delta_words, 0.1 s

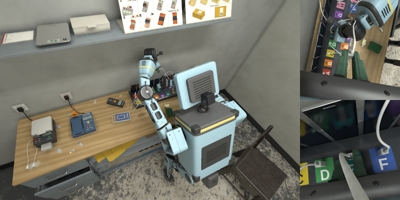R 168 1169 1105, -25 81 54, 91 2 40, 13. L 121 830 971, 39 91 17, 41 0 -91, 10. Base. Camera 2036, 5 78 62, 100 -6 0

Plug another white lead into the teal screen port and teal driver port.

R down 4 near 4 tipnear 1 close 12 L right 0 close 10 B500500500
